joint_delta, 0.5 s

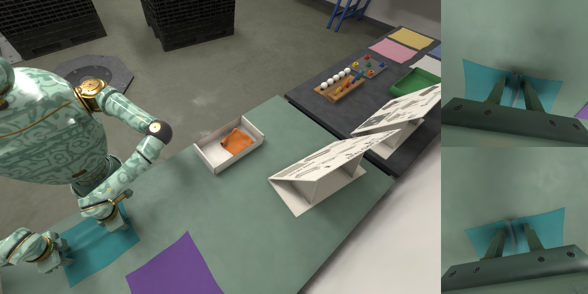R joints 71 29 -63 109 117 -137 32, 478 -123 14, 0 -1 -100, -100 3 0, 40. L joints 100 25 -98 103 114 -98 17, 486 77 14, 0 1 -100, 100 -2 0, 38. Torso joints 214. Base. Camera 873 252 818, -45 35 -82, 61 79 0

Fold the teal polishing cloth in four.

R495499502497493501495489 L496501499500495502498491 B500500500
